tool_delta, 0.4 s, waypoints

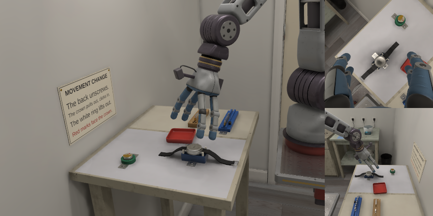R 53 307 720, -33 93 -14, -39 0 92, 126, tips 18 -74 147, 18 74 147, -18 74 147, -18 -74 147. Camera 417, -3 33 94, 100 9 0

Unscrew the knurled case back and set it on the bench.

R498501505494495516480t500514500i500486500m500486500r500514500
